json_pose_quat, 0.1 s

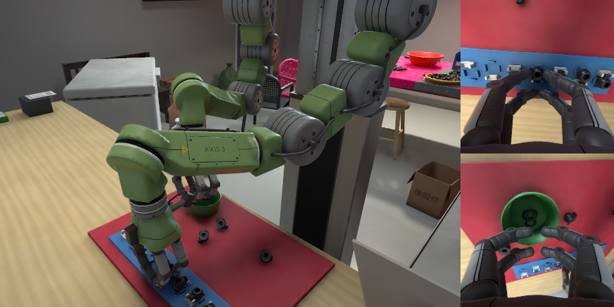R 415 -47 55, 17 22 -96, 2 97 22, 10, tips 18 -13 131, 18 13 131, -18 13 131, -18 -13 131. L 590 68 36, -5 0 -100, -4 100 0, 16, tips 18 16 147, 18 -16 147, -18 -7 144, -18 9 144. Base. Camera 808 474 508, -62 -64 -45, -72 70 0
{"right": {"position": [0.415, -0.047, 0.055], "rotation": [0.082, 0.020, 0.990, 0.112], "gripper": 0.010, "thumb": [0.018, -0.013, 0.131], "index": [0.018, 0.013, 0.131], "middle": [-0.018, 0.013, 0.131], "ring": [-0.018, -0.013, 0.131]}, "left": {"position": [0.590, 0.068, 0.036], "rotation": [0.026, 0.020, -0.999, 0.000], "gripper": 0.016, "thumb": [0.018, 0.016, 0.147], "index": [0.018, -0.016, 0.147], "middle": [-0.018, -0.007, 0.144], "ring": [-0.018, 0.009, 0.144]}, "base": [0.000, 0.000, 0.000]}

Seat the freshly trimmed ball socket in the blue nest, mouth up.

{"right": {"position": [0.416, -0.048, 0.073], "thumb": [0.018, -0.012, 0.131]}, "left": {"position": [0.590, 0.068, 0.034], "rotation": [0.027, 0.016, -1.000, -0.001], "gripper": 0.017, "thumb": [0.018, 0.017, 0.147], "index": [0.018, -0.017, 0.147], "ring": [-0.018, 0.010, 0.144]}}
